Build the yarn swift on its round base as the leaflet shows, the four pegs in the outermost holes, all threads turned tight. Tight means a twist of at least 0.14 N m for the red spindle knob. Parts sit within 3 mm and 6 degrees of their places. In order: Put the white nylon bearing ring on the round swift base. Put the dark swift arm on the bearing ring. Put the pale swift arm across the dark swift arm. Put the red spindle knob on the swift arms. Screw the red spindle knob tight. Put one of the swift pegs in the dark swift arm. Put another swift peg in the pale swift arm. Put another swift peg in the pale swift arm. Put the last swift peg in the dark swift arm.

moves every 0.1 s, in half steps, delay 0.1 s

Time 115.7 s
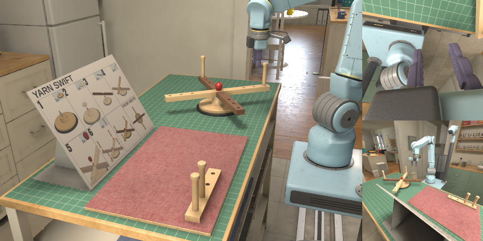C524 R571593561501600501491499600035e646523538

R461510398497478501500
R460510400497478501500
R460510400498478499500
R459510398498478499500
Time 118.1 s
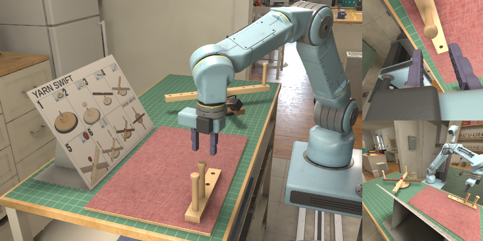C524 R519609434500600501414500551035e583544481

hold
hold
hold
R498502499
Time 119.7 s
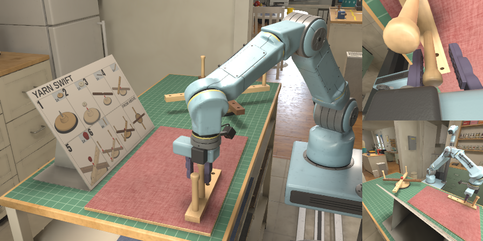C524 R516626432500600500413500549035e579549477

hold
hold
hold
hold
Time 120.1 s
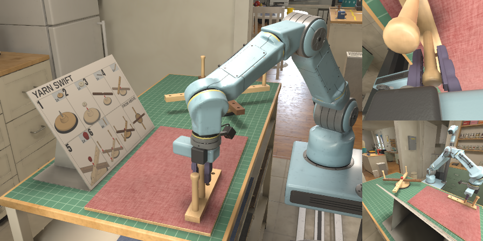C524 R516626432500600500413500549020e579549477

hold
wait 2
R500486500
R500468500
R502450501
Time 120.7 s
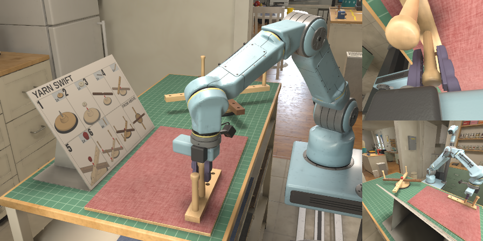C524 R516624432500600500413500549019e579549477

R500440500
R500442500
R500456500
R500474500
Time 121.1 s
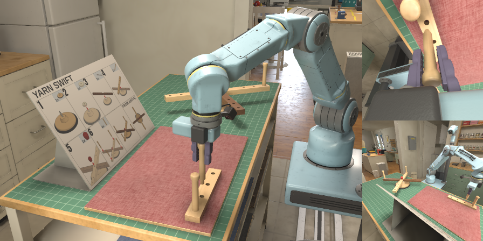C524 R516612432500600500413500549019e581546479

hold
hold
hold
R496498520
R492492542500504500500
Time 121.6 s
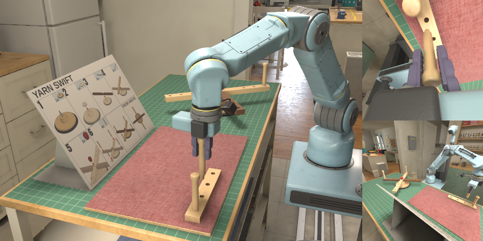C524 R516610432500600500413500549019e581546480

R488486568500508500500
R485486587500510500500
R484484601500512500500
R482484605500512500500
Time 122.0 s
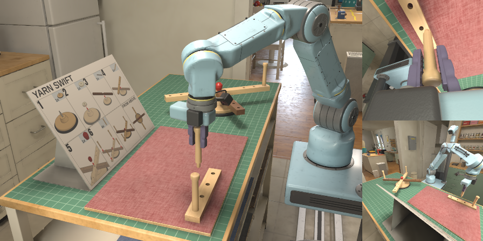C524 R514608446500600500415500553019e582541487

R482486605500510500500e512478541
R482488605500512500500
R482490607502512501500
R482492607502512501500
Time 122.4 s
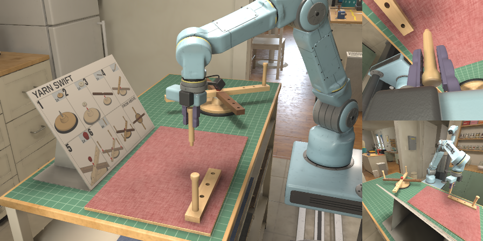C524 R511605469500600500421500561019e585536497

R482494605500512500500
R482492607500512500500
R482494605500510500500
R482496605502510501500
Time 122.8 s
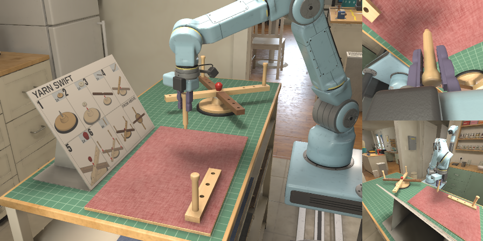C524 R507603492500600500427500568019e585533506

R482496607502512501500
R480494604500512500500
R480494604500512500500
R482496605500512500500
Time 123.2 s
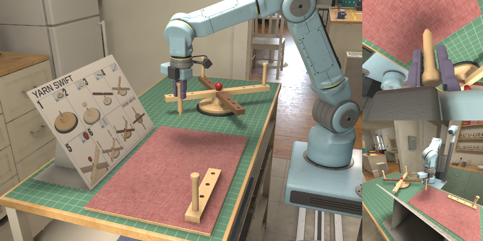C524 R504603513499600500432499573019e582533514

R483496607500512500500e476510527
R482496607502512501500
R481498602502512501500
R482502607500512500500
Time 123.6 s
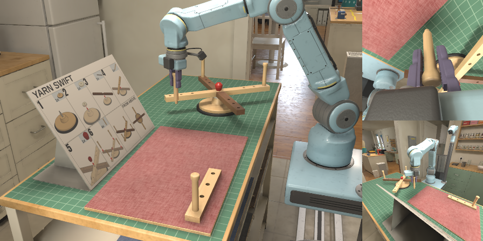C524 R499601539499600501440499580019e578535521

R482504607500512500500
R483508603500512500500
R484512599499510502500
R485516593499510502500
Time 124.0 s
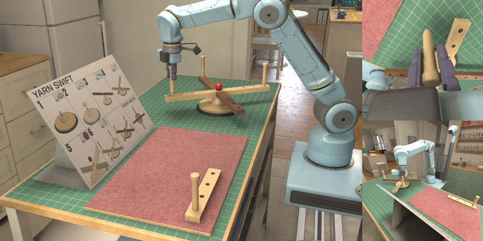C524 R495602562500600501447499585019e570540530

R487514570502508501500
R492512546502506501500
R498506523
hold
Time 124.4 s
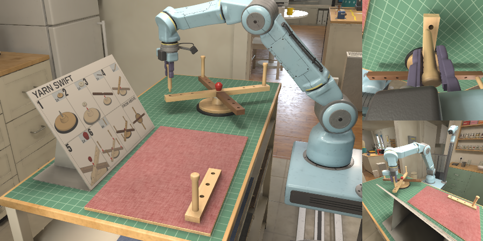C524 R493605578499600501452499588019e565545539

hold
hold
hold
R500504500
R499508502
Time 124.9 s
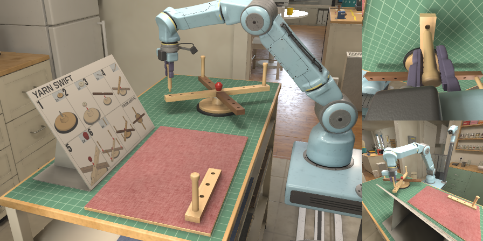C524 R493605579499600501453498588019e564546539

R499510502
R499510502
R501510503
R501512503
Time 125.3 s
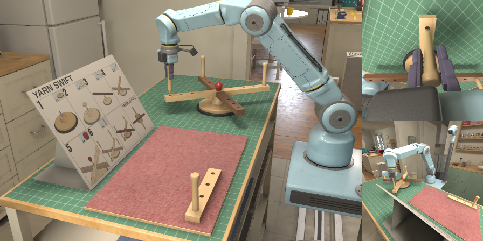C524 R493607579499600501453499588019e564546539

R500512500
R500510500
R500510500
R500510500
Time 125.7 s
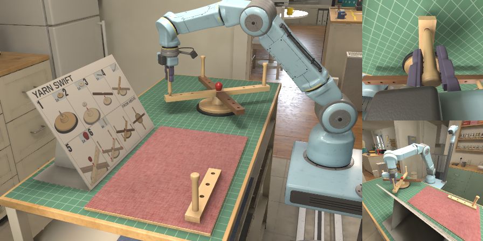C524 R493610579499600501453498588019e564546539

R500512500
R500510500
R500510500
R500510500
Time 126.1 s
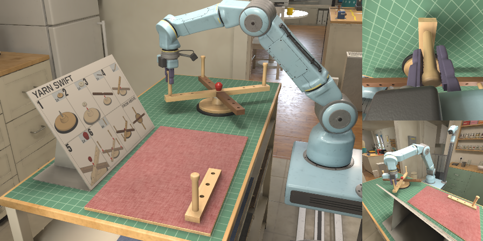C524 R493612579499600501453498588019e563547539

R500506500
R500502500
hold
hold
R500500500498500499513
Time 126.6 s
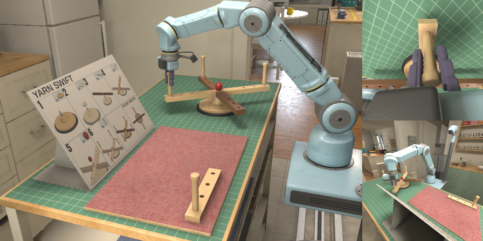C524 R493613579499600501453498588019e563547539

hold
hold
hold
hold
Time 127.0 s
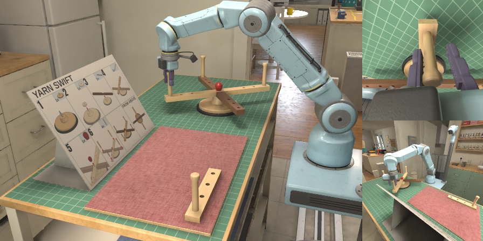C524 R493613579499600500453499588032e563547540

hold
R501488496
R503470493
R504446495e508490490
R502430494500500500503
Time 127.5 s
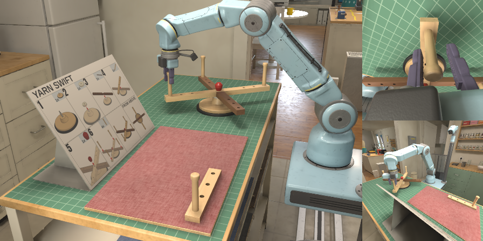C524 R493610578499600500453499588032e564546539

R502422477500498500500
R507428455501494498500
R510454426501492498500
R512484404500490500500
